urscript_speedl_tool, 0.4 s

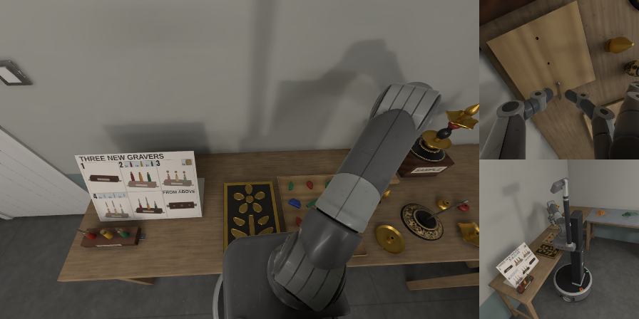R 601 754 545, -3 100 -8, -37 -8 -93, 21, tips 0 -23 176, 30 123 158, 0 21 178, -30 124 158. Base. Head -6 54. Camera 833, 0 81 58, 100 0 0

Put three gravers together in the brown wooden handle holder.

speedl(in_tool([0.001, -0.005, 0.060, 0.00, 0.00, 0.00]), a=5)
rq_move(219)
set_thumb([0.000, 0.000, 0.000])
set_index([0.000, 0.000, 0.000])
set_middle([0.000, 0.000, 0.000])
set_ring([0.000, 0.000, 0.000])
set_base([0.000, 0.000, 0.000])
set_head([0.00, 0.00])
